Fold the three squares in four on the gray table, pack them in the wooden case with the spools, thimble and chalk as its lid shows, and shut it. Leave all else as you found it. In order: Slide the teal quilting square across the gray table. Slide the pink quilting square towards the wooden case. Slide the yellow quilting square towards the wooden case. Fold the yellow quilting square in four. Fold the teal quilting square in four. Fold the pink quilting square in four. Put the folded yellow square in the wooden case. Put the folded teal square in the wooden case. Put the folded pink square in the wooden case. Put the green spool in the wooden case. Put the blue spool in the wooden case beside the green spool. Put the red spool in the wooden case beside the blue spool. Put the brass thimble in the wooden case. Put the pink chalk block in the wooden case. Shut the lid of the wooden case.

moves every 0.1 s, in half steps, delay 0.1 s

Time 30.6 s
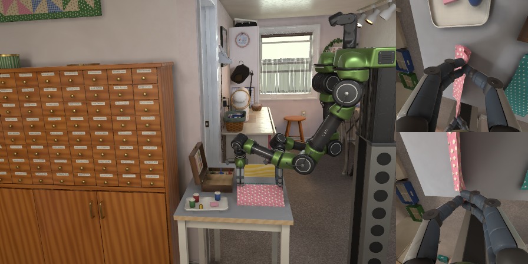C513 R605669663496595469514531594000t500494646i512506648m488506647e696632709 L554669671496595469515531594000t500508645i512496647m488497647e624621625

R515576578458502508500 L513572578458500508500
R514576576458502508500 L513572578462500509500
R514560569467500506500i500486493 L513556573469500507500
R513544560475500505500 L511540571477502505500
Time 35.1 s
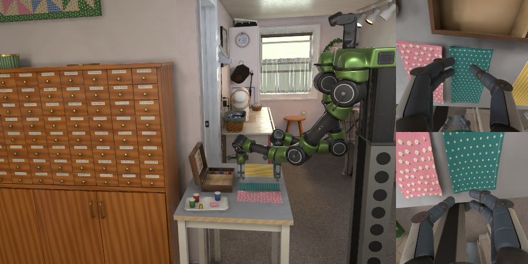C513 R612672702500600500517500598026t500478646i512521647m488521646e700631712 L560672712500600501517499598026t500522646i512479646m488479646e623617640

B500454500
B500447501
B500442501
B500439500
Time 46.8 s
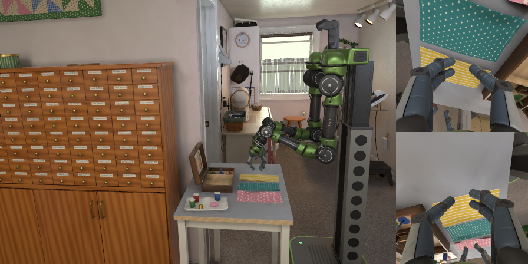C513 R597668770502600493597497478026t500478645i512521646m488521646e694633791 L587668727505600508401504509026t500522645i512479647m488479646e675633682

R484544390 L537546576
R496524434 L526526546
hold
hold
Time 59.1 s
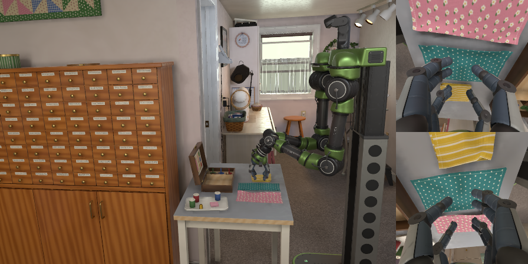C513 R589672719502600491599497484035t500473645i512526647m488526647e688633740 L586672700504600508401503517035t500527645i512474646m488474646e662633635

hold
hold
R495530503500498500500 L497530501500498500500
R491560503500496500500 L493560502500496500500
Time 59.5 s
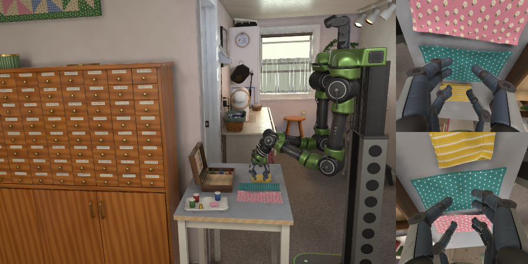C513 R589673720502600491599497484035t500473645i512526647m488526647e688633739 L586673701504600508401503516035t500527645i512474646m488474646e662633635

R491580501 L491580501
R494578500 L494578500
R498560499 L498560499
R502540501 L503540499
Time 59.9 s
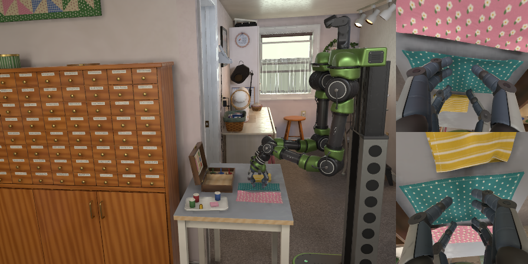C513 R587687720503600491599496486035t500473645i512526647m488526647e688633739 L584687701505600507401504515035t500527645i512474646m488474646e662633635

R502520501
L504508499t500498500i500502500m500501500
Lt500494499i500504499m500504499
Lt500491498i500507499m500507499
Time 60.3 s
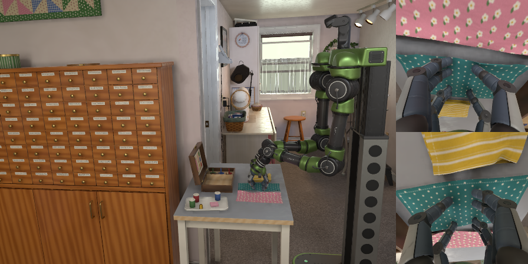C513 R587688720502600491599497486035t500474645i512526647m488526647e688633739 L584689701504600508401502515033t500525645i512476646m488475646e663633635

Lt500492498
Rt500501501i500497500m500497500 Lt500495499
Rt500504501i500495500m500495500 Lt500492498i500507499m500506499
Rm500495500 Lt500490497i500509498m500508498
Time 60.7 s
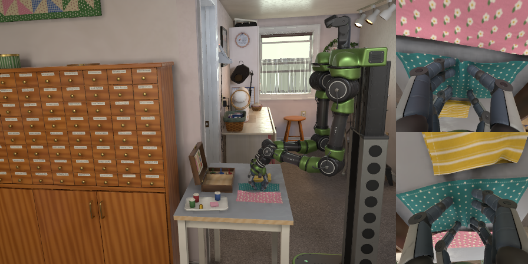C513 R587688720501600491599497486032t500475645i512524647m488524647e688633739 L584689701504600508401503515018t500517643i512481645m488482645e662633635

Rt500505500i500495500m500495500 Lt500491497i500509498m500508498
R506506500t500506500i500495500m500495500 L500500500t500493498i500507498m500507498
Rt500506500i500495500m500495500 Lt500495499i500505499m500505499
Rt500505500i500495500m500495500 Li500504500m500504500
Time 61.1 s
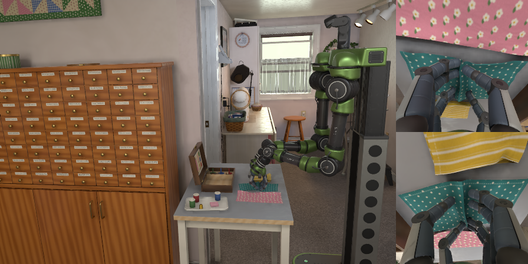C513 R586688720501600491599498486021t500480646i512519646m488518647e688633739 L584689701504600508401503515000t500507640i512490643m488490643e662633635

Rt500505500i500495500m500495500 Lt500497500i500504500m500504500
Rt500505500i500495500m500495500 Lt500497500i500504500m500504500
Rt500505500i500495500m500495500 Lt500496499i500504499m500504499
Rt500505500i500496500m500495500 Lt500495499i500505499m500505499
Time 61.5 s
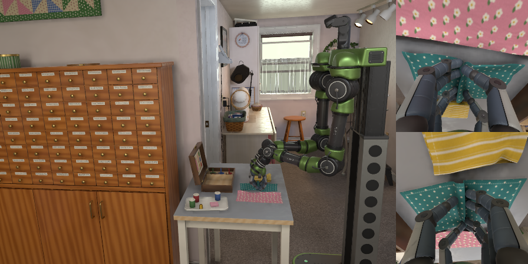C513 R587688720501600491599497486010t500486645i512513646m488512647e688633739 L584689701504600508401503515000t500506641i512493643m488492644e662633635

Rt500505500i500496500m500494500
Rt500505500i500496500m500494500
Rt500505500i500496500m500494499 Lt500494498i500506498m500506498
Rt500503500i500495500m500493499
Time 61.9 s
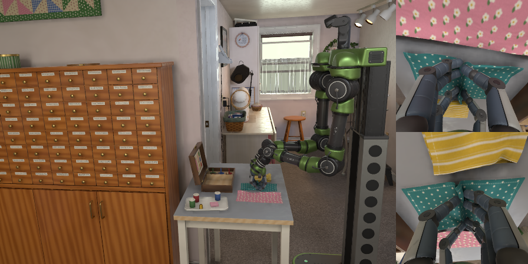C513 R587688720502600491599497486003t500489646i512511647m488507647e688633739 L584689701504600508401503515000t500506642i512493644m488493644e662633635

Rt500501499i500494500m500493499 Lt500493497
Ri500499499m500493499
Rt500507497i500495498m500495497 Lm500507498
Rt500514494i500492496m500492495
Rt500519492i500487495m500488493 Li500507498
hold
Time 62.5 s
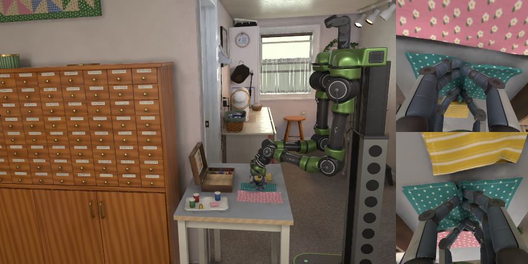C513 R587688720502600491599497486000t500491645i512510646m488506647e688633739 L584689701504600508401503515000t500506642i512493644m488493645e662633635

Rt500516493
Lt500492497m500507497
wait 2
Li500507497
R499496502 L498492499
R493472502 L492468500
R478444504t500515493 L476442503
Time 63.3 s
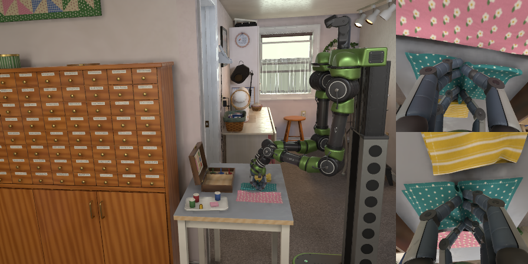C513 R587688720502600491599496486000t500492645i512508646m488506647e687633739 L584688701504600508401503515000t500506642i512493645m488493645e662633636

R454422507 L455422505t500492496i500508497
R436412509 L435414507
R423410512 L424412510m500508497
R421412513 L421410511
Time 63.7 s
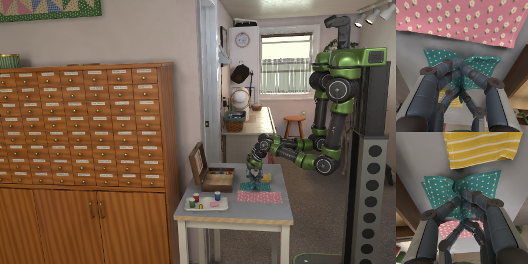C513 R579675721502600491599497486000t500492645i512508646m488506647e677633738 L576676702504600508401503515000t500506642i512494645m488493645e655632641

R421412513 L421410511t500491496
R430420510 L430418510
R450438507 L448440505
R480466504501500504500 L479468500501500504500
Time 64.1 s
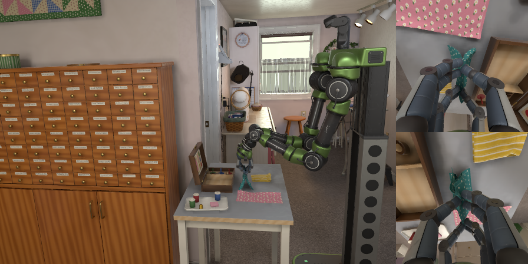C513 R565661723502600491599496486000t500492645i512508646m488506647e662630736 L562661705504600508401503515000t500506643i512494645m488493645e643628648

R520498498503500511500 L520498496501500511500
R557522493504500520500 L557520491502500520500
R588538488504500526500 L586538487504500528500
R601548485504500533500 L599548485504500533500
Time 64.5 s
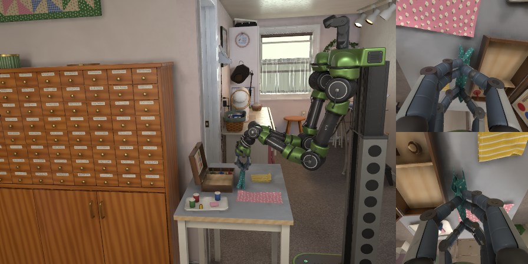C513 R568661723495600492599504486000t500492645i512507646m488506647e673633737 L565661704498600509401496515000t500506643i512494645m488493645e652631643

R601554485506500535500 L602556484506500535500
R594560487505500537500 L595560486506500535500
R585564489505500537500 L586566487506500535500
R581568490505500537500 L579568487505500537500
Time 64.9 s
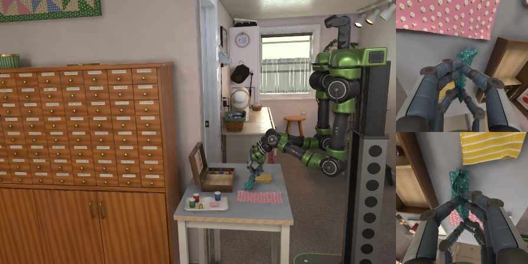C513 R584670720475597496596525486000t500492645i512507646m488506647e701632743 L581670702477597512404475514000t500505643i512494645m488493645e670633628

R579570489505500537500 L578570487505500537500
R579566487506498535500 L578566487506500535500
R581556488504498533500 L578556487504502533500
R571540489502498526500 L569542488504502526500
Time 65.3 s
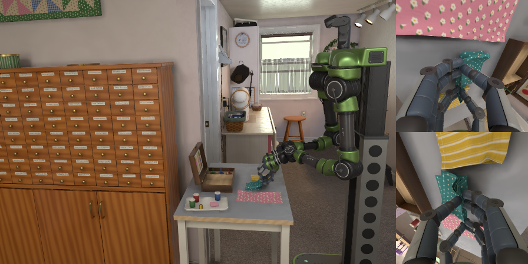C513 R596681719455589499588545487000t500492645i512507646m488506647e716627754 L594681700457589514412455513000t500505643i512494645m488493645e677632614

R546522493501498517500 L544524493
L520510496502500507500
hold
hold
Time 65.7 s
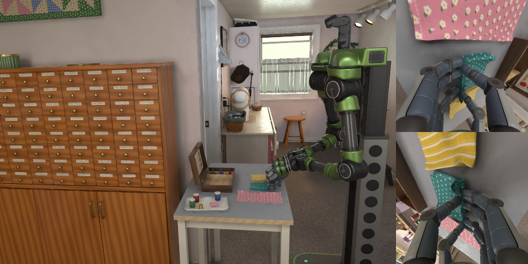C513 R604685717446584499584553488000t500492645i512507646m488506647e719625760 L601685699448584516416447513000t500505643i512494645m488493645e677631610

hold
Rm500487494
Rt500509495i500495497m500492496 L503500499t500496498i500503498m500504498
Rt500495499i500507500m500506499 Lt500509501i500492500m500493500
Rt500484501i500516501m500517500 Lt500519503i500483501m500483501
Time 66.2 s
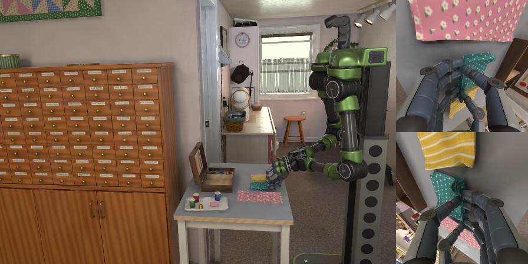C513 R604685717446584499584553488000t500492644i512508646m488507646e719625760 L601685699449584516416447512000t500506643i512493645m488492645e677631610

Rt500481501i500518501m500519500 Lt500521503i500482502m500482501
Lt500514502
Ri500506500
Rt500498500
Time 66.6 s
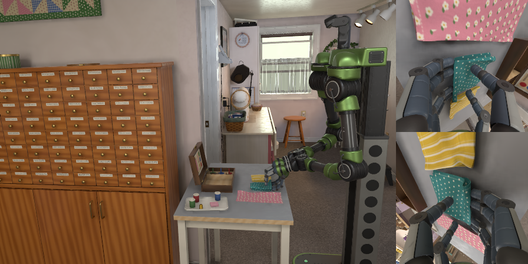C513 R604685718446584499584553488034t500474645i512525647m488525647e719625760 L601685699449584516416447512033t500526646i512476647m488475646e677631609

R503498499 L502498501
R511476499 L511478497
R521450498499500496500 L519452491499500497500
R504434480497502482500 L505436470497500482500
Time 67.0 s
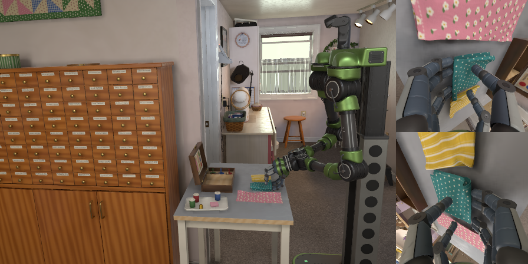C513 R605682717447585499584553488035t500473645i512525647m488526647e720624761 L602682698449585516416447512035t500526646i512475647m488474646e677630608

R475434452494502465500 L474434448494500465500
R440450423492502451500 L442448425492502451500
R420472400492500445500 L420470408491502447500
R408490385491500443500 L405488395492504445500
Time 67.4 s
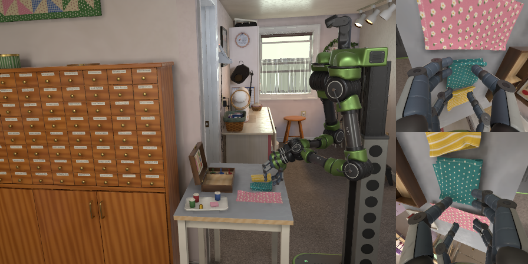C513 R598673707468595496594531484035t500473645i512525647m488526647e706630751 L596674687471595512406470514035t500526646i512475647m488474646e683630612

R400500377491500441500 L398498384493504443500
R408500385492500445500 L404500390493504448500
R438496422495500463500 L436500423495504463500
R472494462 L471498464497502482500
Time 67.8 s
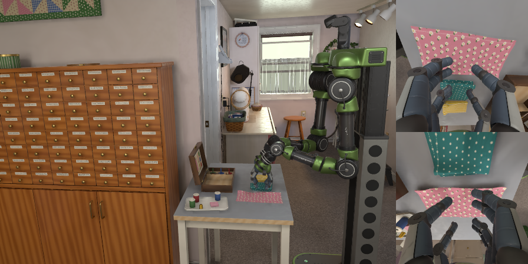C513 R583674688500600492599499484035t500473645i512525647m488526647e675632732 L580674669502600509401501517035t500527646i512475647m488474646e674633627

R497496491497500495500
L506496500
hold
hold
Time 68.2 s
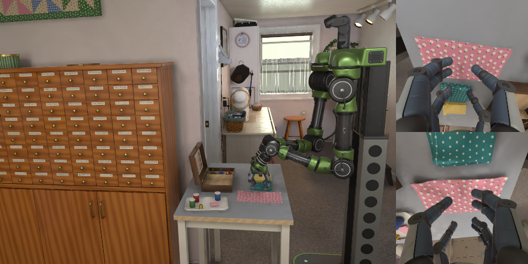C513 R583673686502600491599497484035t500473645i512525647m488526647e673632731 L580673668504600508401503517035t500527646i512475647m488474646e673633628

hold
hold
R499528504500506500500 L496528505500506500500
R500556508500510500500 L493556508500510500500
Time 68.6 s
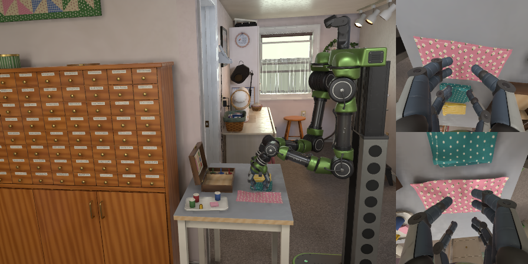C513 R582674686502600491598496483035t500473645i512525647m488526647e673632731 L579675668504600508402503518035t500527646i512475647m488474646e673633628

R500576508502510501500 L491574508500510500500
R501574504 L494572505
R499556502 L499556504
R502538501 L502536501
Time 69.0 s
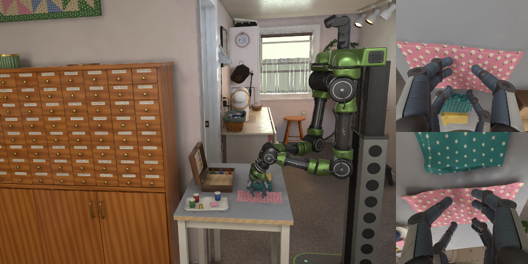C513 R582687687502600492598497479035t500473645i512525647m488526647e673632732 L578687669505600508402503522035t500527646i512475647m488474646e672633628

R502518501 L502518501
hold
hold
hold
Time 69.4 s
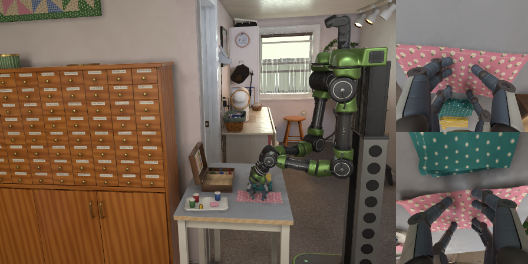C513 R582688687501600491598498479035t500473645i512525647m488526647e673632732 L578689669504600508402503522034t500526645i512475646m488474646e672633628

Rt500503501i500496500m500496500 Lt500496500i500504500m500504500
Rt500504501i500495500m500495500
Lt500496500i500505500m500504500
Rt500505500i500495500m500495500 Lt500496500i500504500m500504500
R506506500499500497500t500506500i500495500m500495500 Lt500496500i500504500m500504500
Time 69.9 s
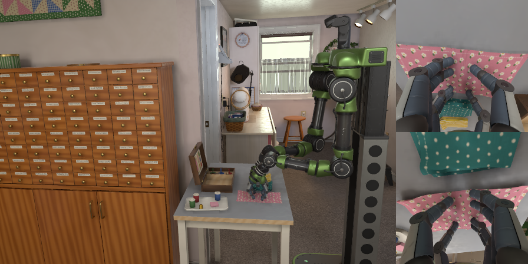C513 R581688688500600491598498479028t500476646i512521647m488521647e673632732 L577689669504600508402503522028t500523645i512478646m488478646e672633628

Ri500495500m500495500 Lt500496500i500504500m500504500
Rt500505500i500495500m500495500 Lt500496500i500504500m500504500
Rt500505500i500495500m500495500 Lt500496500m500504500
Rt500505500i500495500m500495500 Lt500496501i500503501m500504501
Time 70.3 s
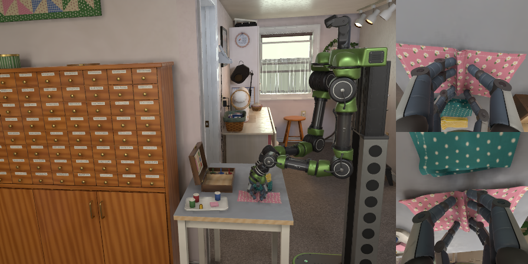C513 R582688687500600491598498479017t500481645i512515647m488516647e673632732 L577689669504600508402503522019t500518645i512482646m488483646e672633628

Rt500505500i500495500m500495500 Lt500497501i500503501m500504501
Rt500505500i500495500m500495500 Lt500496501i500503501m500505500
Rt500505500i500495500m500495500 Lt500495500i500504500m500506499
Rt500505500i500495500m500495500 Lt500495500i500504500m500506499
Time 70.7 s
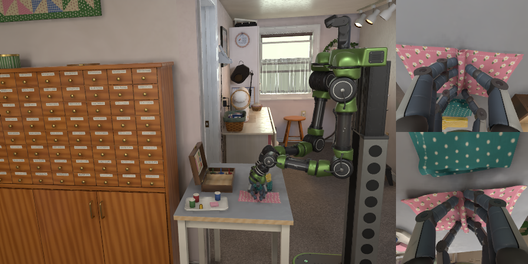C513 R582688687501600491598497479007t500486645i512510646m488510647e673632732 L577689669504600508402503522010t500514646i512485646m488488647e672633628

Rt500505500i500495500m500495500 Lt500495500i500504500m500506500
Rt500505500i500495500m500494500 Lt500499500i500504500
Rt500506500i500495500m500494500 Li500505500m500507499
Rt500501499i500494499m500494499 Lt500500499i500505500m500508499
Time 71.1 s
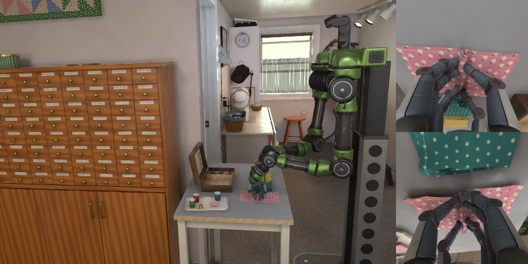C513 R582688687501600491598497479000t500489646i512506647m488506648e673632732 L577688669504600508402502522007t500512646i512487647m488490648e672633628

Rt500505498i500497499m500495498 Li500505500m500509499
Rt500511496i500493497m500491496 Lt500494498i500503499m500506497
Rt500517493i500490495m500487494 Lt500488496i500506497m500510495
Rt500518492i500488494m500486493 Lt500482492i500510495m500513492
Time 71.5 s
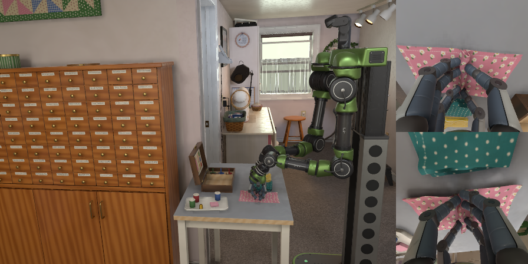C513 R582688687501600491598497479000t500490646i512503647m488504648e673632732 L578688669505600508402503522006t500513646i512489647m488492648e672633628

Lt500483492i500511495m500514493
Rt500516492
R504506501 Lt500487494i500508497
hold
hold
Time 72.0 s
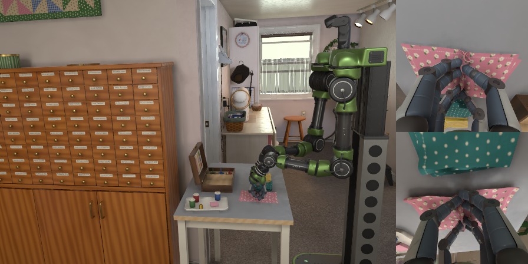C513 R582688687501600491598497479000t500491646i512503646m488504647e673632732 L578689669505600508402503522000t500508644i512492645m488494647e672633628

R495480503 L496476501
R484454505 L484450503
R459426510 L460424508
R441416515 L441414513
R428410517 L428412515
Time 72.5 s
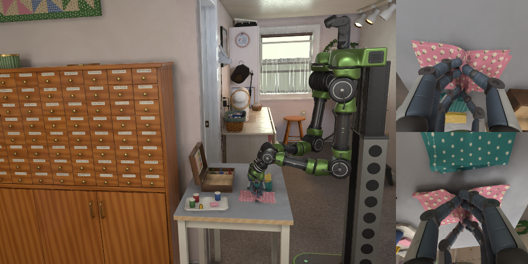C513 R578681688501600491598497479000t500491645i512503646m488504647e669631730 L573681670505600508402503522000t500508644i512492645m488494647e666633631

R423412518 L423410518
R423412520 L421410517
R427416519 L426414517
R445432514 L444432512
